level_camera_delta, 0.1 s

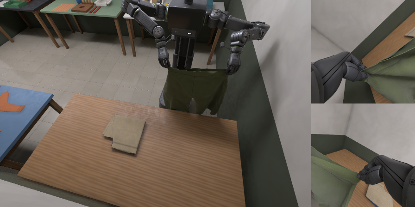R 60 606 716, 30 93 -22, -10 -20 -97, 0, tips 12 39 103, 20 37 104, 4 44 107, -11 38 102, -23 40 92. L 410 607 635, -5 98 -20, 23 21 95, 0, tips 13 -33 106, 20 -42 106, 2 -40 106, -11 -38 102, -23 -40 92. Base. Camera 1045, -3 82 57, 100 4 0

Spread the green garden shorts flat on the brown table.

R500531500506501501500t503518491i496492496m500491495r500500500 L500530500506499498500t503474488i496515494m502507496l500500500 B500500500
